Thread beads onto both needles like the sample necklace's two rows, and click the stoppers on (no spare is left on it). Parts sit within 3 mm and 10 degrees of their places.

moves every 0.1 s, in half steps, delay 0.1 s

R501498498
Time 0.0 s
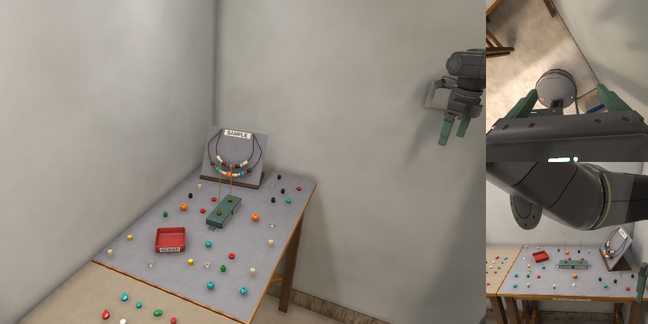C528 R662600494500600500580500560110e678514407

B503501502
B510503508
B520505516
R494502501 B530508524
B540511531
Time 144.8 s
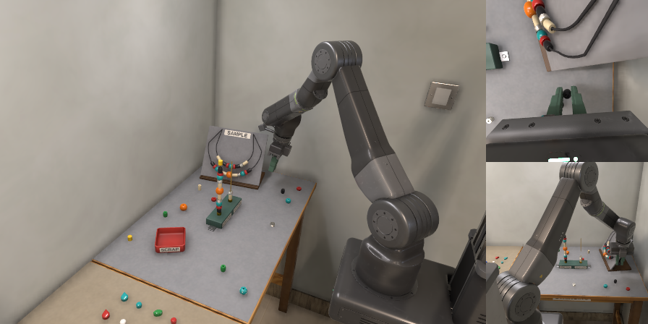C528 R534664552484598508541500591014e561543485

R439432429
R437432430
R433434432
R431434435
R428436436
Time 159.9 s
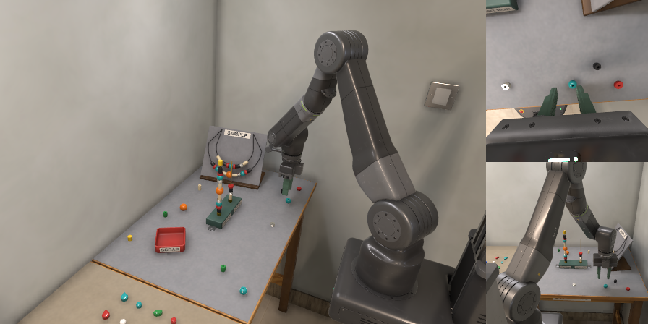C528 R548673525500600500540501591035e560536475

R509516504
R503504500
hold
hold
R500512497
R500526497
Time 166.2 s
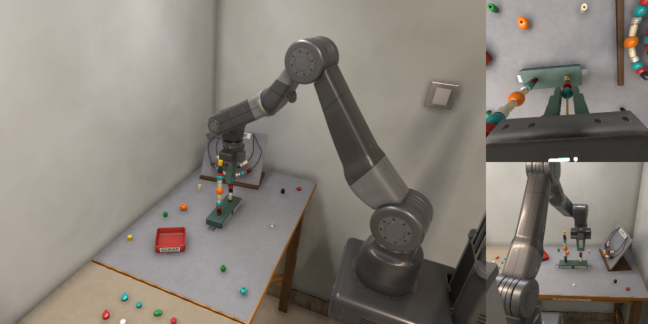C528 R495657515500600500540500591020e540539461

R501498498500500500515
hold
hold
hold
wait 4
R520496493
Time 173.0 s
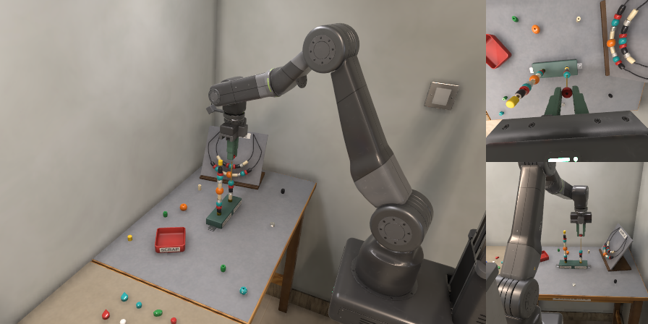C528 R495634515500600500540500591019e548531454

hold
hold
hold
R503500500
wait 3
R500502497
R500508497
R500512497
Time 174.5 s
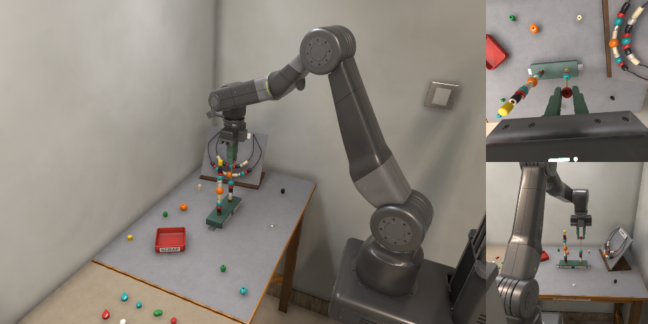C528 R495639516500600500540500591019e547532456

R501556498
R501554498
R501542498
R501532498
R502520497
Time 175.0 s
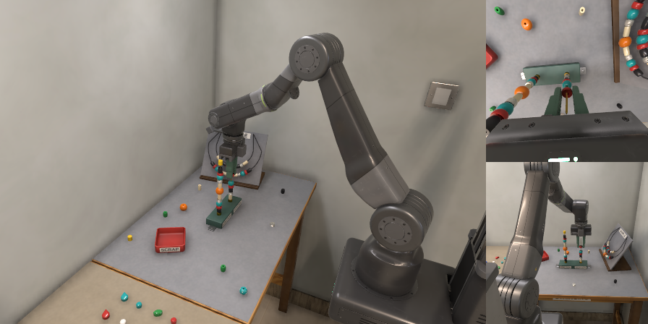C528 R495653516500600500540500591019e542537459

R501512498
R501504498
hold
hold
hold
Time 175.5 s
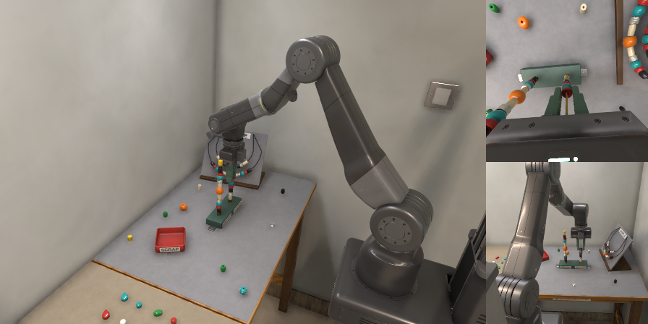C528 R495656515500600500540500591019e540538460

R501498498500500500512
hold
hold
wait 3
R522494491
R546488489
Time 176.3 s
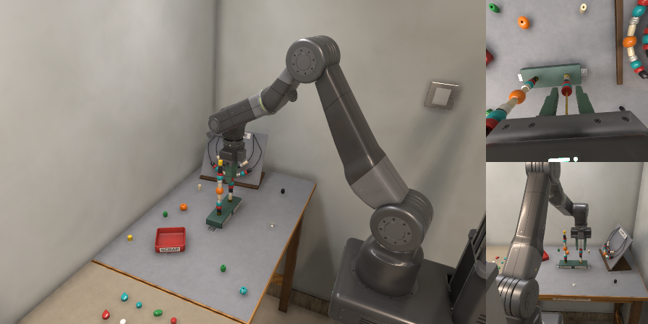C528 R495656516500600500540500591031e540538460

R574486501
R592494517
R599508535
R595518550
R590528560
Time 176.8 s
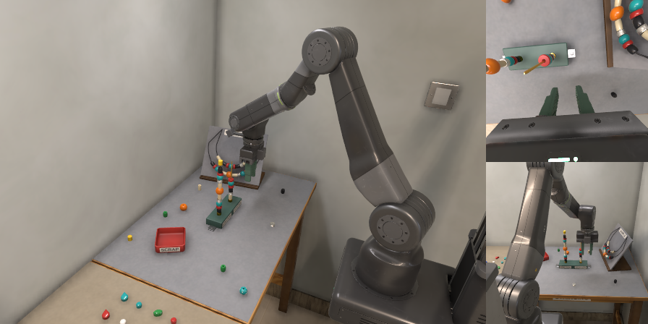C528 R514655518499600500540500591031e550533462

R587536563
R584542561
R581546559
R573550553
R563550545
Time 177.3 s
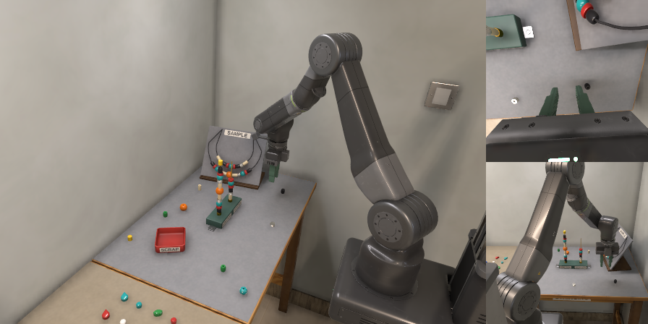C528 R537665535500600499540501591031e557538476

R543544530
R525534514
R509518504
hold
hold
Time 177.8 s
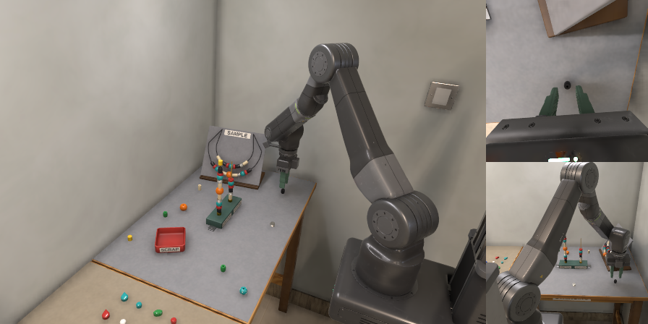C528 R547676543500600500540501592031e559545486

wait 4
R500498497
hold
hold
hold
R501512498
R501526498
R501532498
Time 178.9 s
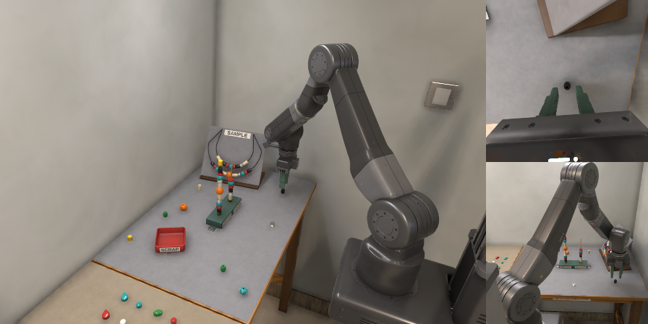C528 R547677543500600500540500591031e559546486

R501528498
R501522498
R501512498
hold
R501500496
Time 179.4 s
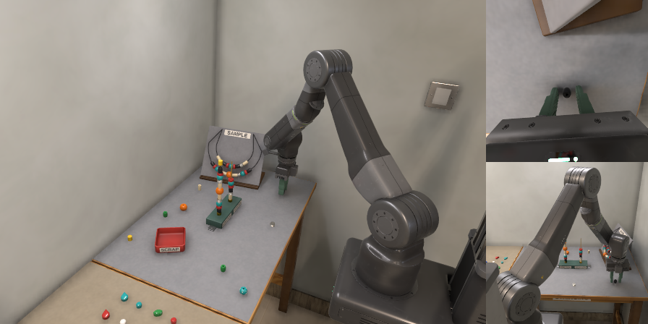C528 R547684543500600500540500591031e557550490

hold
hold
R501498498500500500480
hold
hold
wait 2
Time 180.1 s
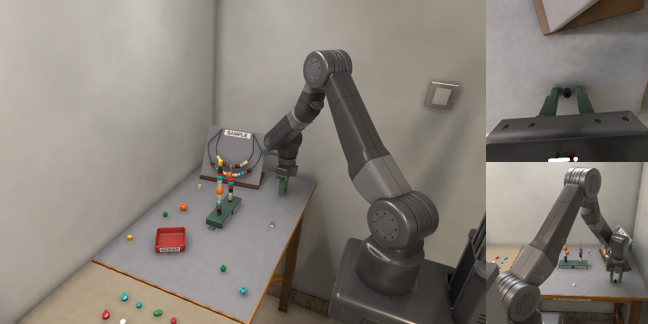C528 R547684543500600500540500591026e557550490

hold
hold
R501498498500500500496
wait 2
R494478495
R484454488
R465432476
R447422467
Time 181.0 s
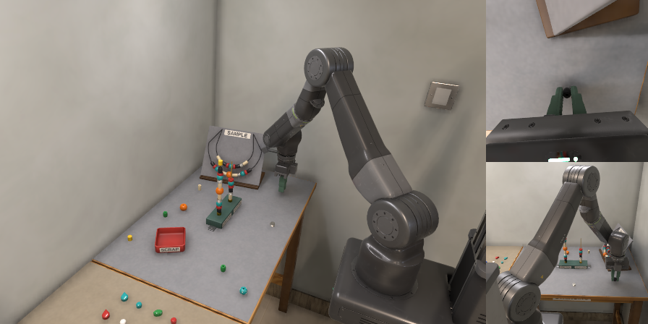C528 R545680542500600500540500591014e558547487

R435418463
R432418461
R430420460
R430420460
R429422461
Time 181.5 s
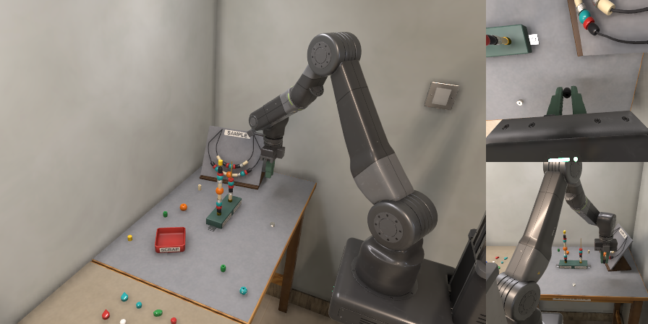C528 R529659533500600500540500591014e555536471

R426422462
R426426459
R423430459
R423442459
R427456460
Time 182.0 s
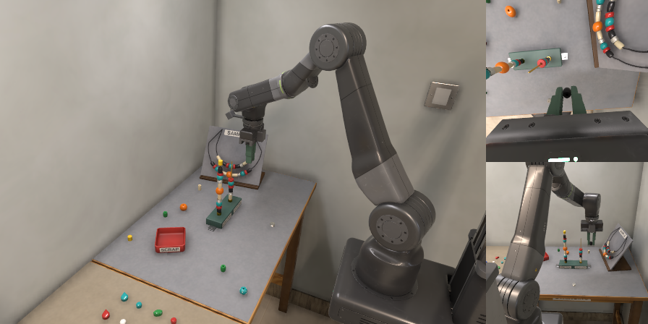C528 R509639522500600500540500591014e553530459

R444474468
R460490477
R478498489
hold
hold
